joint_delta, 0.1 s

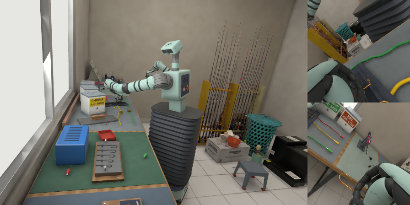R joints 29 71 8 104 111 -101 28, 494 -399 215, 0 -1 -100, 91 42 -1, 0, tips 15 33 90, 16 44 92, 5 38 54. L joints 72 14 -31 37 125 -132 -49, 539 76 25, -11 9 -99, 62 79 0, 0, tips 15 -32 90, 16 -42 92, 6 -37 57. Torso joints 220. Base. Camera -449 1481 569, 39 -88 -29, -89 -44 12

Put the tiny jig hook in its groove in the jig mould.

R500500500500500500500501t501503499i500497499m500500500 L501505499514514489519500t501496498i500503498m500500497 B500500500
